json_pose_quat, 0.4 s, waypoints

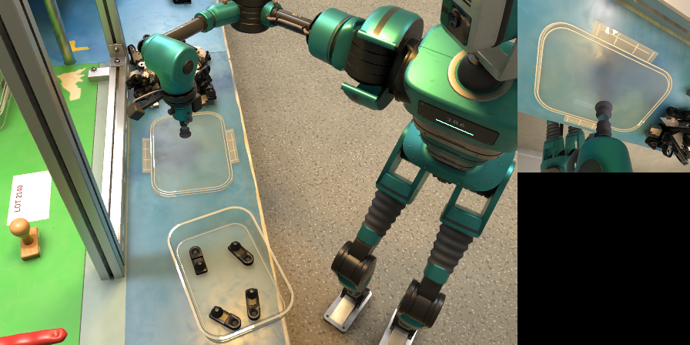R 324 -461 52, -1 0 -100, -14 -99 0, 40. Camera 818 71 744, -54 -38 -75, -58 81 1
{"arm": {"position": [0.324, -0.461, 0.052], "rotation": [0.001, -0.998, 0.069, 0.003], "gripper": 0.040}}

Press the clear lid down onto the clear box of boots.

{"arm": {"position": [0.325, -0.461, 0.035], "rotation": [-0.001, -0.998, 0.063, -0.001]}}
